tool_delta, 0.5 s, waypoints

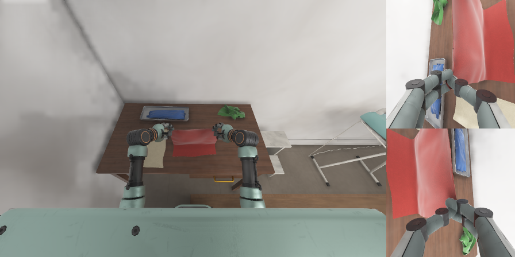R 137 608 415, -36 68 64, 0 -69 73, 0, tips 0 1 143, 12 0 145, -12 7 146. L -120 609 414, 39 67 63, 0 68 -73, 0, tips 0 3 145, 12 -5 147, -12 -5 147. Base. Head 0 55. Camera 1630, 1 82 57, 100 -2 0

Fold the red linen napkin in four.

R482501545499497500500t500510494i500492495m500489495 L481499545501497501501t500485492i500513493m500512494 B500500500 E500500
